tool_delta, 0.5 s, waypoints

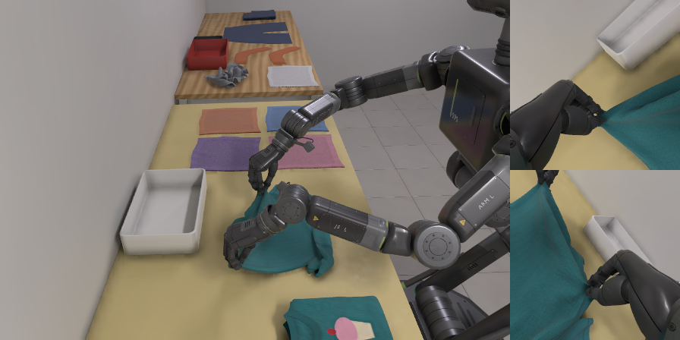R 2 739 1070, -12 99 -6, -87 -13 -48, 0, tips 15 38 126, 21 52 126, 6 53 126, -13 47 121, -28 49 109. L -60 736 766, -13 99 0, 99 13 -6, 0, tips 15 -41 125, 23 -53 127, 3 -48 125, -13 -47 122, -27 -49 109. Base. Camera 823, -1 53 85, 100 3 0

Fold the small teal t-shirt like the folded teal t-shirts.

R472516432481499505500t505542477i497477489m499488493r500500500l500501500 L519473434519496486500t506461478i496526488m502509495r500500500l500499500 B500500500
